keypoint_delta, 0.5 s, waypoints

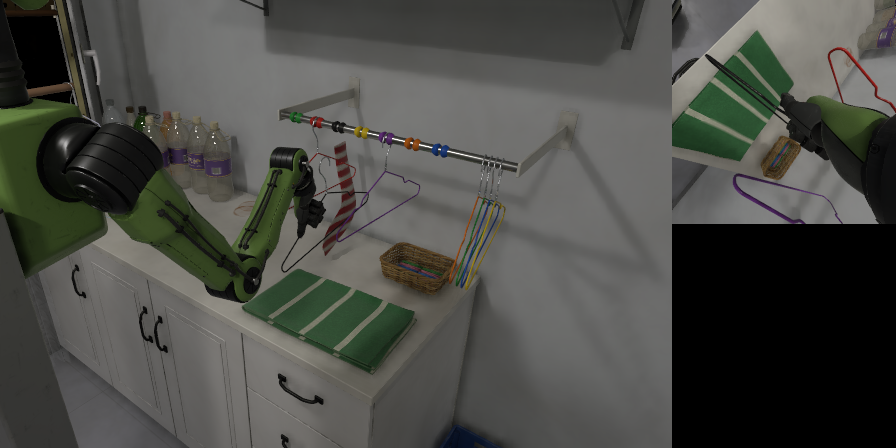R -6 581 1100, 76 65 -1, -48 56 68, 0, tips 54 100 78, 22 47 57, 5 45 53, -13 42 47. Base. Camera 1733, 1 46 89, 100 -2 0

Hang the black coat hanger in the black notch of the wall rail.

R505433565496507513495504514t500500500i500502499m500503499r501502499 B500500500
